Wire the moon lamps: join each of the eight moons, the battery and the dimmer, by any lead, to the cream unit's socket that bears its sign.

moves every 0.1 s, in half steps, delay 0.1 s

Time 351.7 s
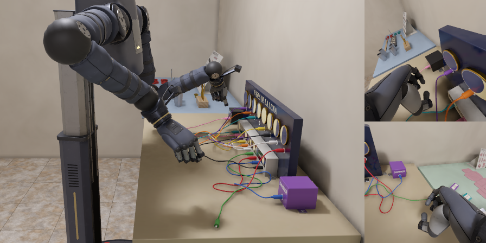C517 R506602495524594525571501429010t517529606i517565608m506543574r490540566l479539559e439515444 L552604657531595499496501400010t517471606i517435608m507456574r490460566l478461559e466591652

L479512402500536500500e468506486
L483512400500538500500e475504488
L485512399499538499500e479504489
L485512399499540499500e483502491
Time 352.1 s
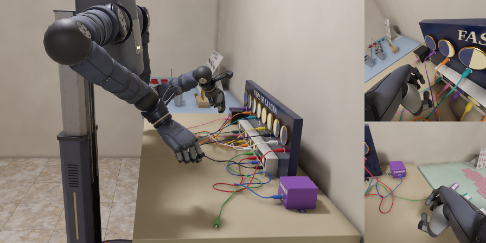C517 R506602495524594525571501429010t517529606i517565608m506543574r490540566l479539559e439515444 L547606635530595491469501405010t517471606i517435608m507456574r490460566l478461559e458592649

L485512399499540499500e487502493
L485512399497540500500e492502491
L485512399497540500500e496502490
L485512399499540499500e511500498
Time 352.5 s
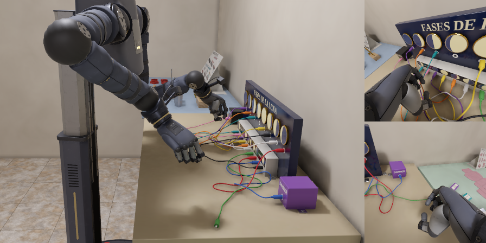C517 R506602495524594525571501429010t517529606i517565608m506543574r490540566l479539559e439515444 L543609612526595482442501419010t517471606i517435608m507456574r490460566l478461559e456592647

L486512401499538499500e528498507
L486512401497536500500e527498497
L486512403497532500500e518500478
L487510408497528500500e512500469
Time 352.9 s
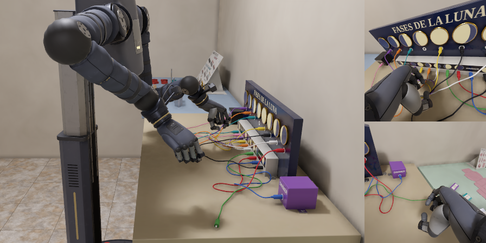C517 R506602495524594525571501429010t517529606i517565608m506543574r490540566l479539559e439515444 L540611589521594474421501438010t517471606i517435608m507456574r490460566l478461559e460592646

L487508416499526501500e514500468
L488508426500520500500e512500469
L491508440499514499500
L493506455497510500500
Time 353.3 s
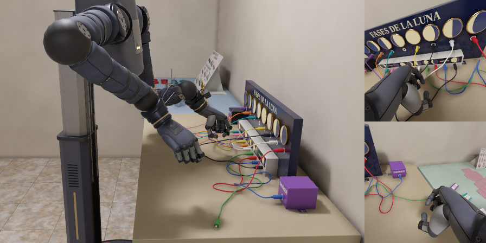C517 R506602495524594525571501429010t517529606i517565608m506543574r490540566l479539559e439515444 L537614571516594471412501453010t517471606i517435608m507456574r490460566l478461559e463592638

L495504469499506501500
L498500486500504500500
hold
hold
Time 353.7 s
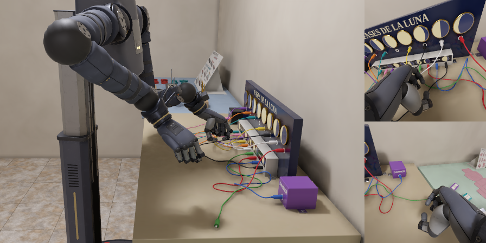C517 R506602495524594525571501429010t517529606i517565608m506543574r490540566l479539559e439515444 L536614565515594470410500457010t517471606i517435608m507456574r490460566l478461559e464592634

hold
hold
B500500498
B500500490
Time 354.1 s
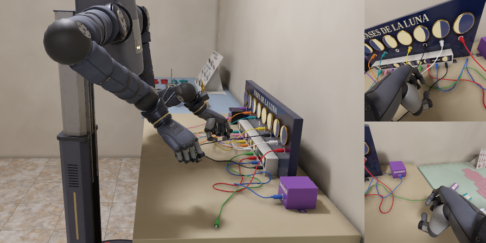C517 R506602495524594525571501429010t517529606i517565608m506543574r490540566l479539559e439515444 L536614566515594470410500457010t517471606i517435608m507456574r490460566l478461559e464592635

B500500477
L499500499 B500500464
R497500497 B500500454
B500500445
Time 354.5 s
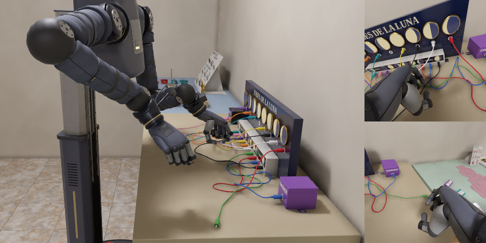C517 R499602489525594523565501424010t517529606i517565608m506543574r490540566l479539559e430515443 L534614557512594469407500464010t517471606i517435608m507456574r490460566l478461559e467592633

R497500500 L499500499 B500500437
B500500430
B500500426
B500500424
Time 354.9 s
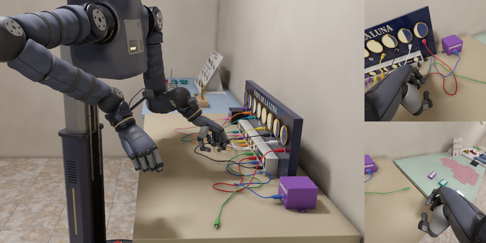C517 R478602477529594517549501413010t517529606i517565608m506543574r490540566l479539559e403515446 L527614537506594467401500483010t517471606i517435608m507456574r490460566l478461559e475592625

B500500425
B500500427
B500500430
B500500436
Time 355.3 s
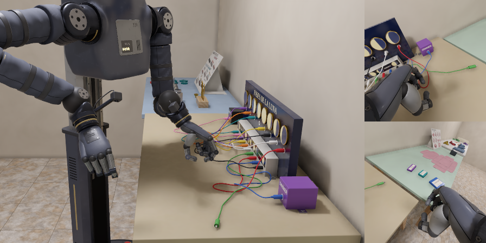C517 R453602469533594510527501404010t517529606i517565608m506543574r490540566l479539559e373515456 L513614516498594466400500506010t517471606i517435608m507456574r490460566l478461559e483592613

B500500445
B500500455
B500500465
B500500476
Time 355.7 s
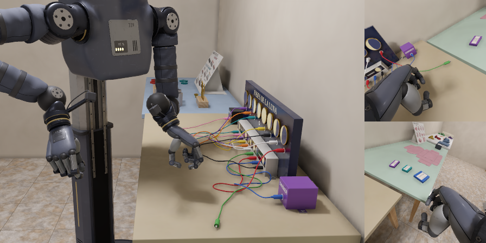C517 R434602467534594505512501401010t517529606i517565608m506543574r490540566l479539559e351515468 L501614503493594467402500522010t517471606i517435608m507456574r490460566l478461559e487592603

R503498500 B500500489
L503500503
R503500500
hold
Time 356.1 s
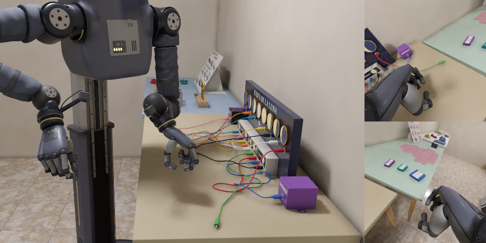C517 R430602466534594504509501400010t517529606i517565608m506543574r490540566l479539559e346515471 L499614501492594467403500525010t517471606i517435608m507456574r490460566l478461559e488592601

hold
hold
L512504486
L528508471
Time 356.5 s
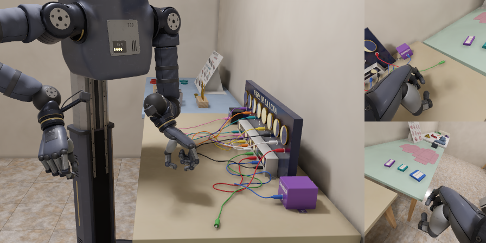C517 R431602466534594504509501400010t517529606i517565608m506543574r490540566l479539559e346515471 L499614501492594467403500525010t517471606i517435608m507456574r490460566l478461559e488592601

L541510456
L551514446
L560518435e548482446
L566520430500498500500e563474441
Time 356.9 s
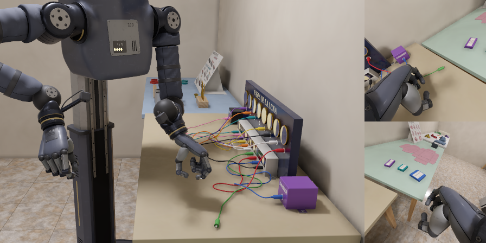C517 R431602466534594504509501400010t517529606i517565608m506543574r490540566l479539559e346515471 L509617491492594467403500525010t517471606i517435608m507456574r490460566l478461559e492591594

L564522431e561468442
L557524438e551466446
L544526450e540470457
L529528461497500500500e531474466
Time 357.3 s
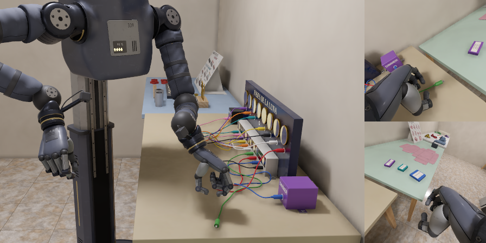C517 R431602466534594504509501400010t517529606i517565608m506543574r490540566l479539559e346515471 L523623476492594468403500524010t517471606i517435608m507456574r490460566l478461559e505584581

L518530475e520482478
L507526487e513488488
L502514496e507494493
L500504500
